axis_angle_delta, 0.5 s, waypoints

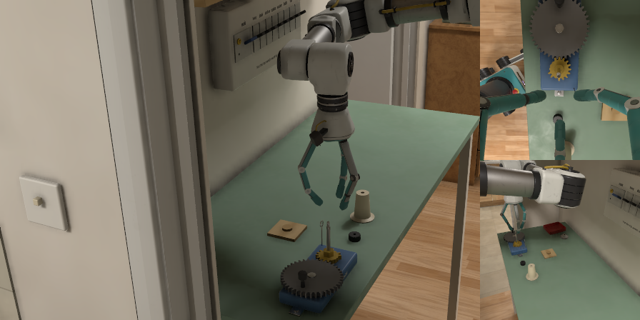R 434 -33 153, -1 0 -100, 53 -85 0, 44, tips 0 -29 199, 25 14 199, -25 14 199. Base. Camera 562 1262 844, 4 -91 -42, -100 -2 -6

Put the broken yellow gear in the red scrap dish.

position: 1.5 3.3 -8.7; rotation: -0.19 -0.39 -0.90 1.1; gripper: 4.5; thumb: 0.0 0.0 0.0; index: 0.0 0.0 0.0; middle: 0.0 -0.1 0.0
base: 0.0 0.0 0.0
